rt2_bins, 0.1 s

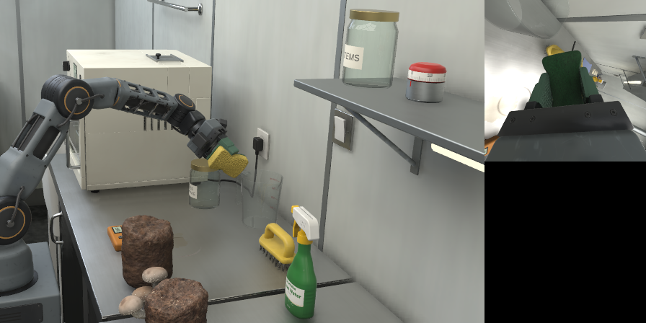R 639 69 1114, 54 -62 -57, 43 -38 82, 46. Camera 62 -1427 1596, 37 88 -29, 93 -37 5

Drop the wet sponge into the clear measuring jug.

0 134 131 132 118 139 143 134
